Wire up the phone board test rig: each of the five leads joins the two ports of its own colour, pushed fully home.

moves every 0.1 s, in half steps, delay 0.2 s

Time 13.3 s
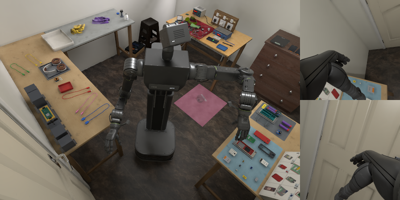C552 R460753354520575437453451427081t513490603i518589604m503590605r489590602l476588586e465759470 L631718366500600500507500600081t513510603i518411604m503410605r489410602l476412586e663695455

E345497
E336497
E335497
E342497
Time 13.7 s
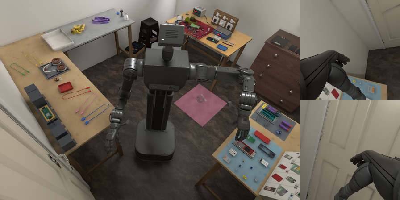C552 R460753354520575437453451427081t513490603i518589604m503590605r489590602l476588586e465759470 L631718366500600500507500600081t513510603i518411604m503410605r489410602l476412586e663695455

E357497
E378497
E406498
E438499
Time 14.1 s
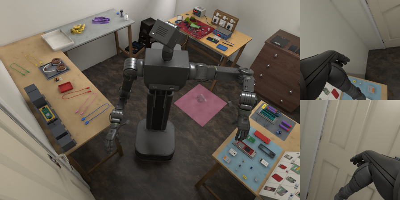C552 R460753354520575437453451427081t513490603i518589604m503590605r489590602l476588586e465759470 L631718366500600500507500600081t513510603i518411604m503410605r489410602l476412586e663695455

hold
hold
hold
hold
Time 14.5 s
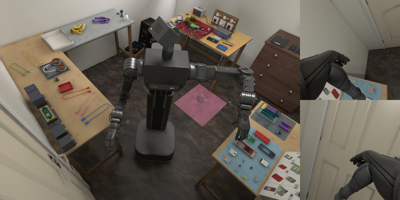C552 R460753354520575437453451427081t513490603i518589604m503590605r489590602l476588586e465759470 L631718366500600500507500600081t513510603i518411604m503410605r489410602l476412586e663695455

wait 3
Rm500499500
Ri498500500m500487500r500493501l500499501
Ri497500500m500460488r500468497l501483506
Ri496500500m501454471r501447475l505456499
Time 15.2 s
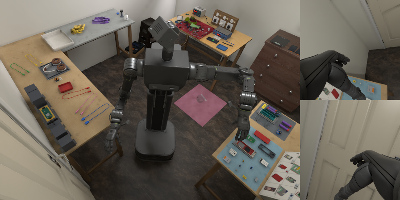C552 R460753354520575437453451427081t513490603i517589604m503586605r490588602l476588586e465759470 L631718366500600500507500600081t513510603i518411604m503410605r489410602l476412586e663695455

Ri497500500m502466461r502456458l506448476
Rm502486470r501479462l504467460
Rl501491469
Rl500500487
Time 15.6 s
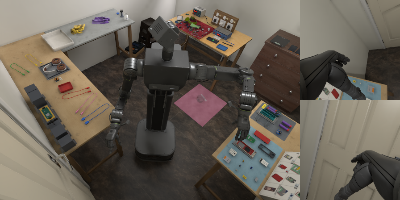C552 R460753354520575437453451427061t513489603i513589604m505537565r491533561l482532558e465759470 L631718366500600500507500600081t513510603i518411604m503410605r489410602l476412586e663695455

Rm500500499l500500496
R490504513t500505501i500495501r500501497l500500497
R474512533t500509500i500490499
R453520559t500511495i500487493
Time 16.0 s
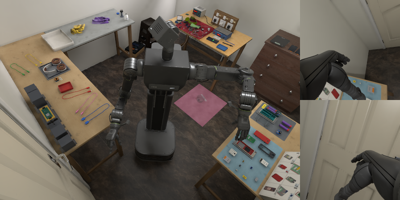C552 R459754355520575437453451427056t513493604i513585605m505537563r491534557l482533551e465759470 L631719366500600500507500600081t513510603i518411604m503410605r489410602l476412586e663695455

R434526579t500513489i500487487
R425530593501506498500t500511488i500490489
R420532599503514497500t500511491i500490494
R419532601506522496500t501511496i501490499
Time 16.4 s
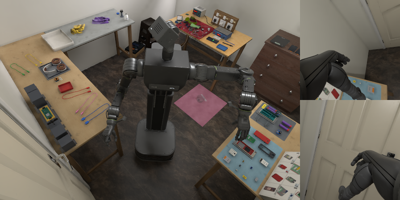C552 R448758369520575437452451427031t513509593i513568592m505537563r491534556l482533550e458752485 L631718367500600500507500600081t513510603i518411604m503410605r489410602l476412586e663695455

R418532603509528495500t501509499i501495500
R418532603509532493500t501504500i501495500
R418530603510534491500
R418532603511538489500
